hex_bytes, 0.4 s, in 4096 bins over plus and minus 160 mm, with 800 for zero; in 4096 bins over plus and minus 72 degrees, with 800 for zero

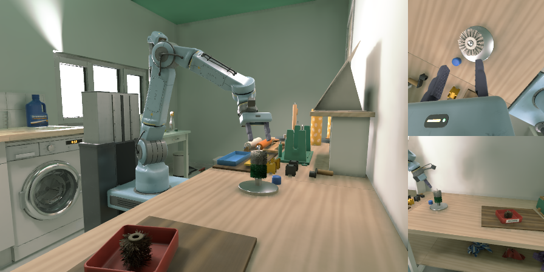R 162 104 825, 9 87 -49, -98 -1 -19, 52. Camera 1091, 0 12 99, 100 0 0

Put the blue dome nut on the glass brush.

76A59283486968971745E
